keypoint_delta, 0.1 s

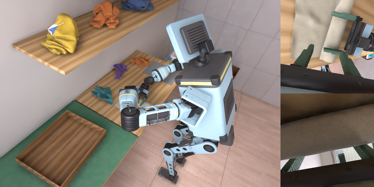R 69 1100 1043, -51 42 -75, 82 0 -57, 108. L 70 1030 986, 21 87 45, 49 -49 71, 65. Base. Camera 1149, 7 69 72, 99 -10 0

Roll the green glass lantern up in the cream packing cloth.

R499501499 L500500500503498503498502497 B500500500
